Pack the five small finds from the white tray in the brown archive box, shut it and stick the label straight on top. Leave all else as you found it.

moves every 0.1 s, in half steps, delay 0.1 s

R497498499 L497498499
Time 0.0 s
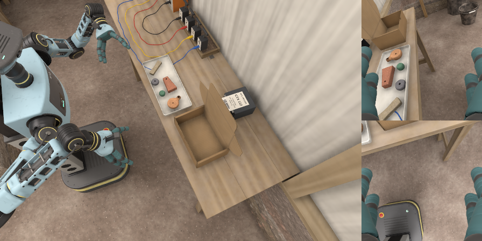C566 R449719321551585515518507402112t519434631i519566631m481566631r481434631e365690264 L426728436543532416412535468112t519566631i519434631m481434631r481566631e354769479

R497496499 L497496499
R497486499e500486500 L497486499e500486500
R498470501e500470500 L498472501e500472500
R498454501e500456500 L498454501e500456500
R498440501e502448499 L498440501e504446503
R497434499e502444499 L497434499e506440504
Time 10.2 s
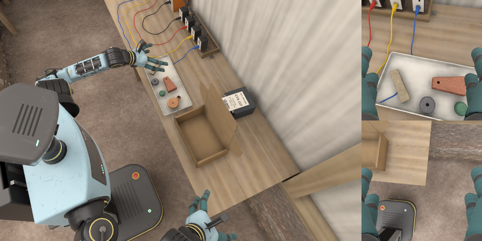C566 R526689259545583534554506416112t519434631i519566631m481566631r481434631e452657182 L473735434568557546556500417112t519566631i519434631m481434631r481566631e363725394

R547534559504452489500
R549532558504452489500
R549532558502452490500
R549532558502452490500
R547534559502452490500
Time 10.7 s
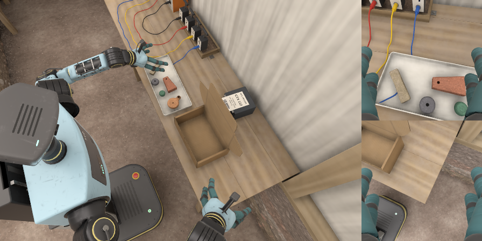C566 R536695271535579549579503439112t519434631i519566631m481566631r481434631e470666184 L473735434568557546556500417112t519566631i519434631m481434631r481566631e363725394

R547534559504452491500
R547532559504452491500
R548532561504452489500
R548534561502452490500
R548534561502452490500
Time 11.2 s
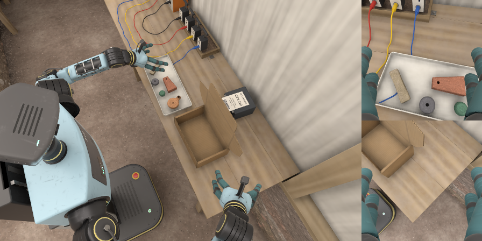C566 R546702283521576561595499469112t519434631i519566631m481566631r481434631e488686193 L473735434568557546556500417112t519566631i519434631m481434631r481566631e363725394

R548534561502452490500
R548532561502454490500
R547532562502454490500
R547532562502454490500
R547532559502454490500
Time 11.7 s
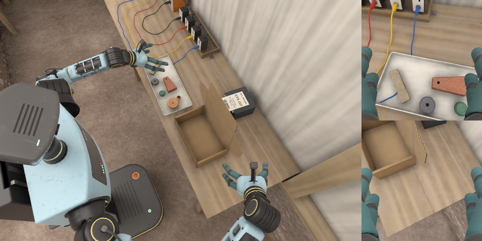C566 R556709296503575566600493503112t519434631i519566631m481566631r481434631e501698210 L473735434568557546556500417112t519566631i519434631m481434631r481566631e363725394

R544530556502456490500
R537526546502462490500 L497498499
R527518536501472493500
R517510521500484496500
hold
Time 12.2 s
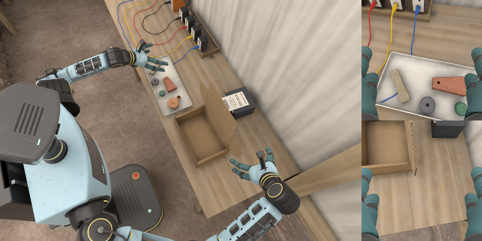C566 R564715306489574566595488529112t519434631i519566631m481566631r481434631e509699228 L473735434568557546556500417112t519566631i519434631m481434631r481566631e363725394

hold
hold
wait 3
R496498497
hold
hold
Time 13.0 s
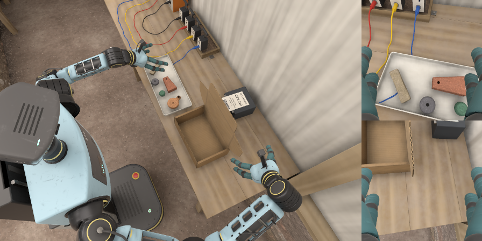C566 R564715307488575566594487531112t519434631i519566631m481566631r481434631e510699230 L473735434568557546556500417112t519566631i519434631m481434631r481566631e363725394

hold
R497498499 L496510504498492501500t500494500i500506500m500506500r500494500
L493520513498484501500t500488500i500512500m500512500r500488500
L488536521496474502500t500488500i500512500m500512500r500488500
L486546530496466504500t500489500i500511500m500511500r500489500
L485556532496460504500t500489500i500511500m500511500r500489500e533532486
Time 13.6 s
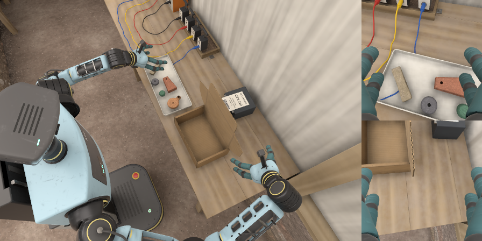C566 R564715307488574566594487531112t519434631i519566631m481566631r481434631e510699230 L472737436564558550562500421096t519556631i519443631m481443631r481557631e365726393

L485560537496456504500t500489500i500511500m500511500r500489500e538532486
L485560537496456504500t500489500i500511500m500511500r500489500
L484556535496458504500t500489500i500511500m500511500r500489500
L487546527497466504500t500489500i500511500m500511500r500489500
L490536521497474504500t500494500i500511500m500511500r500489500
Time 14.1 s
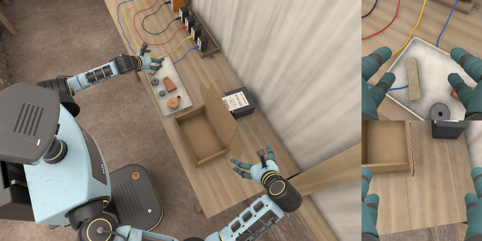C566 R564715307488575566594487531112t519434631i519566631m481566631r481434631e510699230 L469749444546562564582499442065t519539631i519458631m481458631r481542631e371733389

L493520513499484503500t500495500i500505500m500505500r500495500
Lt500496500i500505500m500505500r500495500
L496502502500496500500t500495499i500505499m500505499r500495499
Lt500489497i500516496m500516496r500484496
Lt500500499i500501500m500501500r500499500
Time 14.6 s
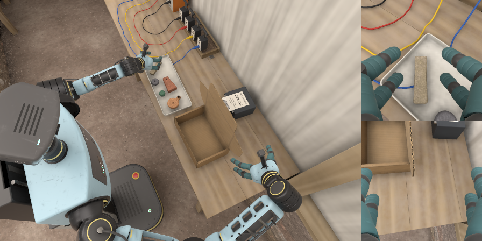C566 R564715307488574566594487531112t519434631i519566631m481566631r481434631e510699230 L467754447537563568588500452045t519530631i519468631m481469631r481532631e375736388

Lt500503501
hold
Lt500502501
L496498497i500499500m500499500r500501500
hold
